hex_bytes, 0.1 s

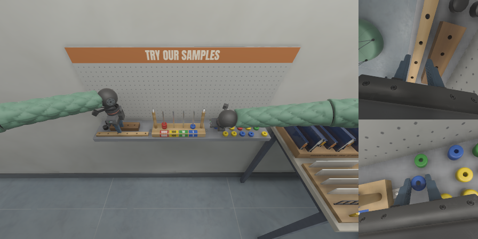R 224 638 603, 0 82 58, 100 0 1, 31. L -332 611 556, 0 100 0, 0 0 100, 34. Base. Head 0 44. Camera 670, 0 70 72, 100 0 0

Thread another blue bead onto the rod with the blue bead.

8957CB717800800800C7D800800800800800800B0E800800800800800
